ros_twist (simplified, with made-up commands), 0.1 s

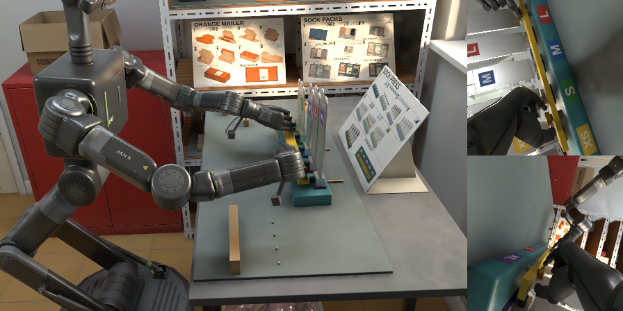R 639 -32 90, 60 63 -50, -72 69 0, 24, tips 15 19 124, 15 74 126, 6 44 74, -10 40 66, -21 39 59. L 608 249 89, 57 65 -50, -75 66 0, 23, tips 15 -20 124, 15 -74 125, 7 -43 75, -10 -40 66, -21 -39 60. Base. Camera 565 -1257 807, -9 87 -48, 100 8 -4

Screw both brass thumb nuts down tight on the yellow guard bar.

right_twist: {linear: {x: 0.004, y: 0.006, z: -0.005}, angular: {x: 0.00, y: 0.00, z: 0.00}}
right_gripper: {position: 0.008}
right_thumb: {thumb_x: 0.000, thumb_y: 0.034, thumb_z: -0.008}
right_index: {index_x: 0.000, index_y: -0.026, index_z: 0.000}
right_middle: {middle_x: 0.000, middle_y: 0.000, middle_z: 0.000}
right_ring: {ring_x: 0.000, ring_y: 0.000, ring_z: 0.000}
right_little: {little_x: 0.000, little_y: 0.000, little_z: 0.000}
left_twist: {linear: {x: 0.004, y: 0.002, z: -0.004}, angular: {x: 0.00, y: 0.00, z: 0.00}}
left_gripper: {position: 0.007}
left_thumb: {thumb_x: 0.000, thumb_y: -0.026, thumb_z: 0.000}
left_index: {index_x: 0.000, index_y: 0.038, index_z: 0.000}
left_middle: {middle_x: 0.000, middle_y: 0.000, middle_z: 0.000}
left_ring: {ring_x: 0.000, ring_y: 0.000, ring_z: 0.000}
left_little: {little_x: 0.000, little_y: 0.000, little_z: 0.000}
cmd_vel: {linear: {x: 0.000, y: 0.000}, angular: {z: 0.00}}
